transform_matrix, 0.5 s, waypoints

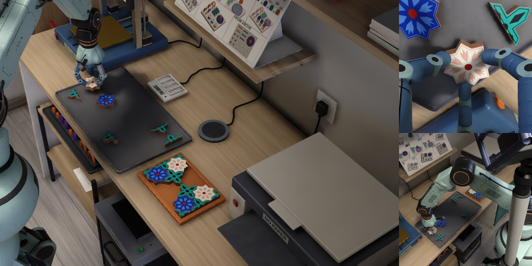R 434 303 53, 0 0 -100, -27 96 0, 44, tips 0 -28 146, 28 14 147, -27 15 147. Base. Camera -239 -1265 1372, 43 59 -68, 82 -57 3
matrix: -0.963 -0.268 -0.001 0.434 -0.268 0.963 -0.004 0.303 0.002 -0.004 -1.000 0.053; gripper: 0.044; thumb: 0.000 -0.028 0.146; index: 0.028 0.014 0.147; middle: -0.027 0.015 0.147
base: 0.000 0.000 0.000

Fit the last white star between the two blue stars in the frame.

matrix: -0.999 0.051 -0.002 0.416 0.051 0.999 -0.001 0.130 0.002 -0.001 -1.000 0.072; gripper: 0.029; thumb: 0.000 -0.024 0.145; index: 0.019 0.011 0.144; middle: -0.019 0.012 0.144
